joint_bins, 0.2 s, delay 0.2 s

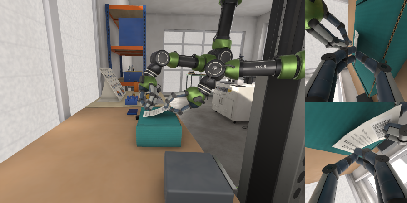R joints 4 -1 95 2 -62 -110, 552 -162 115, 26 61 -75, -51 74 43, 0, tips 0 -3 144, 12 4 146, -12 5 146. L joints -51 -3 89 -14 -61 31, 474 -125 114, 85 -37 -37, -34 15 -93, 0, tips 0 6 144, 12 -7 146, -12 -7 146. Torso joints 808. Base. Camera 769 383 271, -39 -89 -22, -92 40 1

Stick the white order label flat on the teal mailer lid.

128 129 125 128 130 128 0 128 128 128 128 128 128 128 128 128 128 128 128 128 128 128 0 128 128 128 128 128 128 128 128 128 128 128 128 128
